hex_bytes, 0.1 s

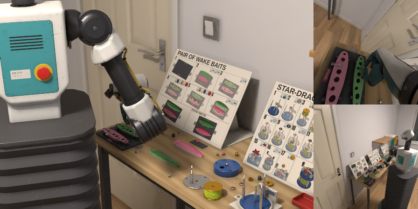R -133 800 1776, 0 100 0, -33 0 94, 0, tips 17 36 106, 19 54 108, 7 44 68, -10 41 61, -21 40 55. Base. Camera 837, -1 38 93, 100 2 0

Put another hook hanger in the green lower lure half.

8327EB7FF8007FB8E8FFE800800800800800800800800800800800800800800800800800800
